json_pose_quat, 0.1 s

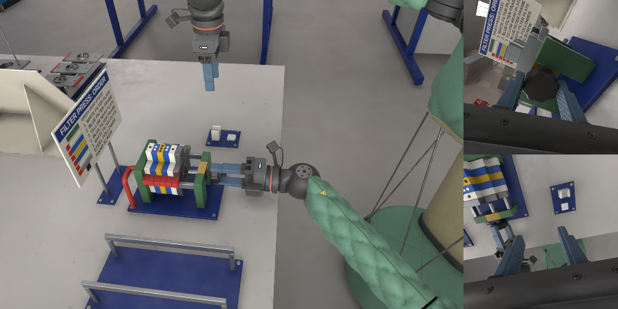R 751 -230 258, 0 0 -100, -41 -91 0, 51. L 787 -93 75, 91 -42 0, -9 -20 -98, 48. Camera 899 466 674, -19 -70 -68, -96 29 -3
{"right": {"position": [0.751, -0.230, 0.258], "rotation": [0.002, -0.977, 0.212, 0.000], "gripper": 0.051}, "left": {"position": [0.787, -0.093, 0.075], "rotation": [0.312, -0.445, 0.550, -0.634], "gripper": 0.048}}

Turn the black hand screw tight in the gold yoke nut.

{"left": {"position": [0.787, -0.094, 0.074], "rotation": [0.379, -0.382, 0.596, -0.596], "gripper": 0.038}}
